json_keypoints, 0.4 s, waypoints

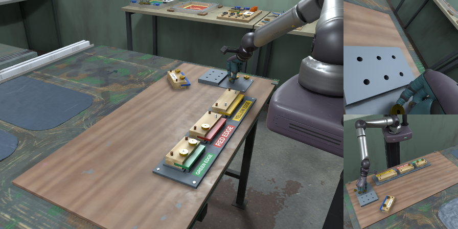R 548 -416 22, 0 0 -100, 78 -62 0, 9, tips 15 29 124, 15 63 125, 6 43 71, -10 40 63, -21 39 56. Base. Camera -96 808 602, 55 -67 -50, -77 -64 1
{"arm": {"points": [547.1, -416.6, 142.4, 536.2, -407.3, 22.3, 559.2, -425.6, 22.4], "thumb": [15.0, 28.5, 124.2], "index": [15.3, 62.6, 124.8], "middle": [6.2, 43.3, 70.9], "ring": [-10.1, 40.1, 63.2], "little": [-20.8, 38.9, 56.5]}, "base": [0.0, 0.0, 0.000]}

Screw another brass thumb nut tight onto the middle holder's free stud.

{"arm": {"points": [538.2, -392.9, 206.6, 530.8, -386.5, 86.5, 546.7, -398.6, 86.6], "thumb": [16.8, 44.9, 119.4], "index": [17.9, 47.4, 120.0], "middle": [6.2, 43.4, 66.9], "ring": [-10.0, 40.1, 58.7], "little": [-20.7, 39.6, 53.0]}, "base": [0.0, -0.1, 0.000]}
